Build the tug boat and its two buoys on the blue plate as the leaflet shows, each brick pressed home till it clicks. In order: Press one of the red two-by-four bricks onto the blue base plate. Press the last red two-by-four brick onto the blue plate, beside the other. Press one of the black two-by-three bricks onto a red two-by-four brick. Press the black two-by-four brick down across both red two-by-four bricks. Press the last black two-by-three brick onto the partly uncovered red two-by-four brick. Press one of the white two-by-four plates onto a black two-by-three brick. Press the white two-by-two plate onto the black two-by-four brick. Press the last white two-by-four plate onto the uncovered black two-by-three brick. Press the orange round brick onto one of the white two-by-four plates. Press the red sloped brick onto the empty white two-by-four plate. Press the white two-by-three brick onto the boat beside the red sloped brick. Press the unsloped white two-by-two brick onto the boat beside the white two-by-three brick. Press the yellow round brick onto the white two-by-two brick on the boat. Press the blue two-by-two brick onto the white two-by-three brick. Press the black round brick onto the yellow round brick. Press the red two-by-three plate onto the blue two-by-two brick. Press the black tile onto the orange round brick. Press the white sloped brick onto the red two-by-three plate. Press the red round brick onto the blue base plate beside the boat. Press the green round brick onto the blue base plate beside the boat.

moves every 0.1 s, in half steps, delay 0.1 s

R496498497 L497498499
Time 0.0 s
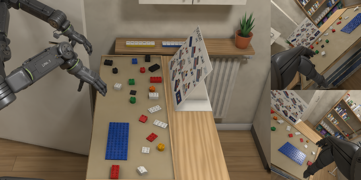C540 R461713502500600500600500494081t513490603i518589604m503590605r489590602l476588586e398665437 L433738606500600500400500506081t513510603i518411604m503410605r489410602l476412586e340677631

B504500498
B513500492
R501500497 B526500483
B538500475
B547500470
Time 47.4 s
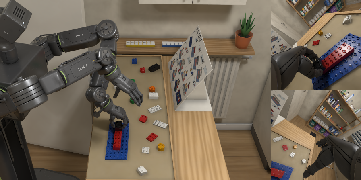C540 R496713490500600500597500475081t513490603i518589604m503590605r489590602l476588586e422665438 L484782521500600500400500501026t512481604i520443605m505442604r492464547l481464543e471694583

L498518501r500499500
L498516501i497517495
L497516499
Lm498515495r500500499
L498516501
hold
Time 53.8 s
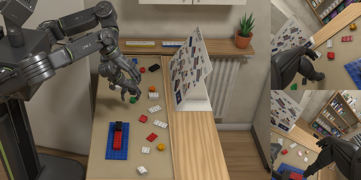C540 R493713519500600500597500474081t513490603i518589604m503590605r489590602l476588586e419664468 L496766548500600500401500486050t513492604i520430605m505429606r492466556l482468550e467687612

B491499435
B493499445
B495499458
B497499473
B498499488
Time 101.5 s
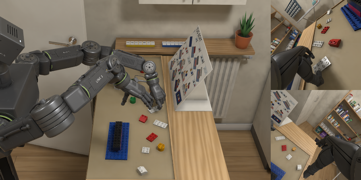C540 R504713483500600500600500500081t513490603i518589604m503590605r489590602l476588586e445664415 L528787562500600500449500586027t513488591i513433591m506463563r492466556l482467550e447724585

L498538492
L497528495
L496516497
hold
hold
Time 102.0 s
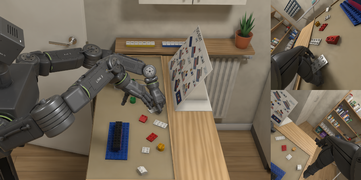C540 R504713483500600500600500500081t513490603i518589604m503590605r489590602l476588586e445664415 L529793561499600500449500586028t513488591i513433591m506463563r492466556l482467550e448727582

hold
hold
L498500496t501495500i501505500
L498502496
L496502497
Li500505500
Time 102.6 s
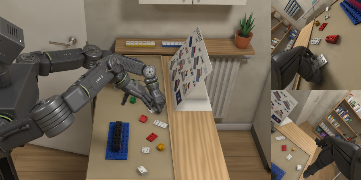C540 R504713483500600500600500500081t513490603i518589604m503590605r489590602l476588586e445664415 L529794561500600500449500586022t513484591i514437591m506463563r492466556l482467550e448728582

hold
L497500499t500499500i500504501
Lt500497500i500504501
Lt500500499i500501500
Lt500496499i501504498m500500498r500500498l500500498
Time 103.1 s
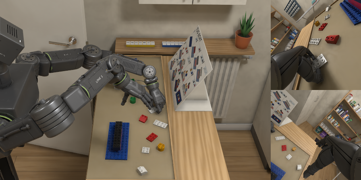C540 R504713483500600500600500500081t513490603i518589604m503590605r489590602l476588586e445664415 L529794561500600500449500586018t513483591i514441592m506463563r492466556l482467550e448728582

L497500499t501492498i502508497m500500497
L497492499t501491498i502509497r500500497l501500498
L496482497t501490498i501510497m500500497l501500498
L496474497t501490497i501511496m500500497r500500498e500482504
L496466497r500500498l500500498
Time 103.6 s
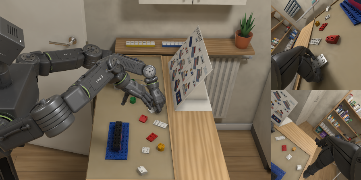C540 R504713483500600500600500500081t513490603i518589604m503590605r489590602l476588586e445664415 L529793561500600500449500586016t514482591i514442591m506463559r492466553l483467547e448727582

L492456493502496499500m500500497r500500498l500500498
L483450484500490500500
L466446468500476500500m500500498r500500498l500499498
L447450453500466500500m500500498r500500498
L433460440500456500500e449432558
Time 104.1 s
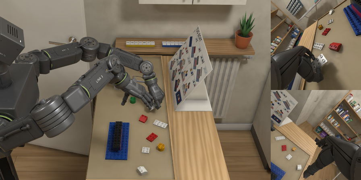C540 R504713483500600500600500500081t513490603i518589604m503590605r489590602l476588586e445664415 L527785559500600500444500583016t514482591i514442591m506463555r492466550l482467545e445721588

L424468431499452498500
L420478427498450501500t500490496m500499498r500499499l500499499
L416484424498450501500e473450521
L415486422496450502500e479472515
L416486424497450499500
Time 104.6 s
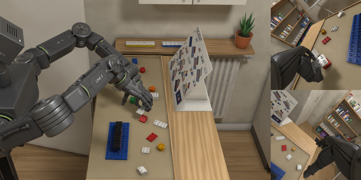C540 R504713483500600500600500500081t513490603i518589604m503590605r489590602l476588586e445664415 L511779545500600501419499558017t514481591i514442591m506462552r492466548l482465543e436707597

L419484425497450499500r499499499
L421484426499448498500
L424484427499448498500
L424484427499448498500
L429488433499452498500e541506466
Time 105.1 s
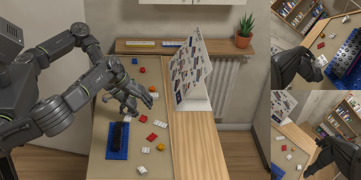C540 R504713483500600500600500500081t513490603i518589604m503590605r489590602l476588586e445664415 L496777532500600501405500530017t514481591i514442591m506462552r491465547l482465543e435707598

L436494441500458500500e548494457
L454504459500470500500e541494461
L471512474
hold
hold
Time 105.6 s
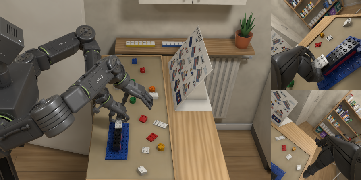C540 R504713483500600500600500500081t513490603i518589604m503590605r489590602l476588586e445664415 L485777521501600500400501503017t514481591i514442591m506462552r491465547l482465543e442707592

hold
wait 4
L500500500
hold
L499500498500498500500
L497500499
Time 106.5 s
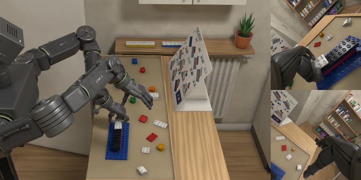C540 R504713483500600500600500500081t513490603i518589604m503590605r489590602l476588586e445664415 L484777521500600500400500503017t514481591i514442591m506462552r491465547l482465543e443708591

hold
L497500499500500500500
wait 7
L499502498500502500500
L499508498
L499512498
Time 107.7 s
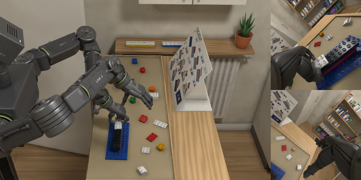C540 R504713483500600500600500500081t513490603i518589604m503590605r489590602l476588586e445664415 L484778521500600500400500503017t514481591i514442591m506462552r491465547l482465543e443708591

L497514499
L497512499
L497512499
L497510499t499490495i502511496r500499499
L499510498
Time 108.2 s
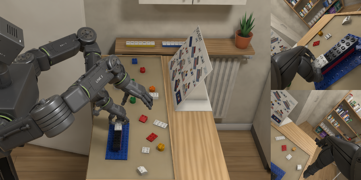C540 R504713483500600500600500500081t513490603i518589604m503590605r489590602l476588586e445664415 L484780521500600500400500503017t514481591i514442591m506462552r491465547l482465543e443710591

hold
hold
hold
L500504500
hold
hold
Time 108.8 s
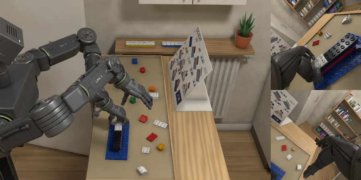C540 R504713483500600500600500500081t513490603i518589604m503590605r489590602l476588586e445664415 L484781521500600500400500503017t514481590i514441592m506462552r491464547l482465543e443710591

L497502499t500495499i501506498
L497498499t499500500i500501500
Lt500501500i500499500
L499494498t500502500i500498500
L497488499t500503500i500498500
L497482499t500504500i500497500
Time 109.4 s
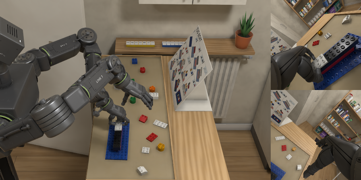C540 R504713483500600500600500500081t513490603i518589604m503590605r489590602l476588586e445664415 L485781521500600500400500503019t514482590i514440592m506462552r491464547l482465543e443710591

L488482499t498506500i499493499m500501504r500501503l500500501
L479486499t499504500m500502506l501502503
L465494498m500501507r500502506l500502504
L456500498m500500505l500501502e496498505
L462510497m500500504r500500503l500500501
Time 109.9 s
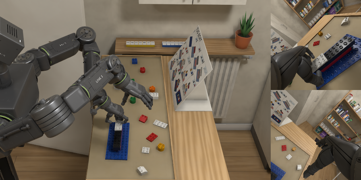C540 R504713483500600500600500500081t513490603i518589604m503590605r489590602l476588586e445664415 L481779521500600500400500503027t513488590i513433591m506464559r491466552l482467546e442709592

L477516498r500500502l500500501
L490522498r500500502
L496526500l500500501
L497528499i500500501l501500501
L496528500r500500501l501500501
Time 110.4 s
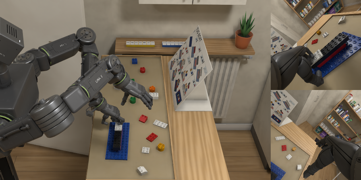C540 R504712483500600500600500500081t513490603i518589604m503590605r489590602l476588586e445664415 L478781521501600500400501503027t513488590i513433588m506464562r491466555l481467548e442711592

L496528500i499500504l500500501
L496524500i499500505l500500502
L496524500i499500506
Li499500507
hold
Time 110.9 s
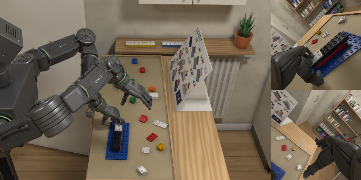C540 R504712483500600500600500500081t513490603i518589604m503590605r489590602l476588586e446665415 L478782521503600499400503503027t513488590i514433587m506464562r492466556l482467550e442712592

Li499499508
hold
Li498498508
L496516500
L494502501
L496488500
L496476500i499498506
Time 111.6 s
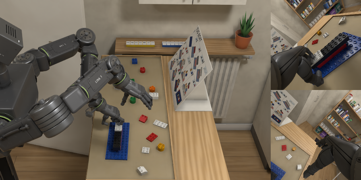C540 R504713483500600500600500500081t513490603i518589604m503590605r489590602l476588586e446665415 L478781521503600499400503503027t513488590i513434592m506464562r492466556l482467550e442712592

L501466497i499498504
L511454490501502502500e504466495
L532458475501504502500i500500497
L563476452500506500500i501501495
L590498435500508500500
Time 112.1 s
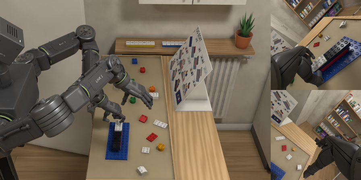C540 R504712483500600500600500500081t513490603i518589604m503590605r489590602l476588586e445665415 L481774519500600500400500504027t513488590i512432595m506464562r492466556l482467550e442707592

L609516424500510500500e563504418
L617524417500510500500e566510405
L619528416499510498500e562516398
L612530420499510498500
L600538428498508496500
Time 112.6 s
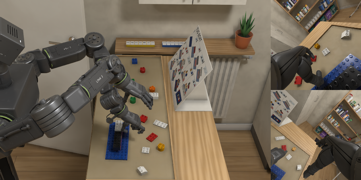C540 R504712483500600500600500500081t513490603i518589604m503590605r489590602l476588586e445664415 L503778504499600501401499511027t513488590i513433592m506464562r492466556l482467550e454707576

L577544445498506496500
L550546465498504496500
L523538484
L506524495499502498500
L499512498
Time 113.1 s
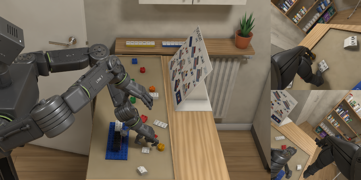C540 R504713483500600500600500500081t513490603i518589604m503590605r489590602l476588586e445664415 L516786495500600500401500515027t513488590i513433592m506464562r492466556l482467550e460714562

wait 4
L498498501
hold
hold
hold
L497518499
